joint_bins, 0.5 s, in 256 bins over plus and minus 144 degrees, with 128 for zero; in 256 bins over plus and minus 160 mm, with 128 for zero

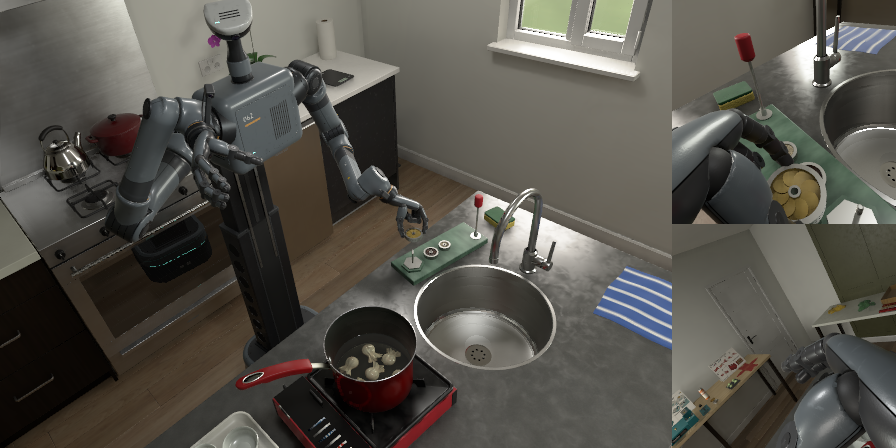R joints 14 68 40 127 -136 91 -74, 512 -382 1584, 89 25 -37, 29 -96 5, 96, tips 17 -13 122, 29 106 123, 6 107 125, -18 107 121. L joints -8 28 -34 110 -21 -70 112, 497 215 1022, 35 -27 -90, -54 -84 5, 35, tips 16 -9 124, 26 -78 125, 6 -44 65, -13 -41 58. Torso joints 921. Base. Camera 1239 -838 2100, -57 54 -62, 75 66 -11

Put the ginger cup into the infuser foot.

128 128 128 128 128 128 128 255 128 128 128 128 128 128 128 128 128 128 128 128 128 128 127 129 127 128 128 54 129 127 127 128 128 128 128 127 128 128 127 127 128 128 128 128
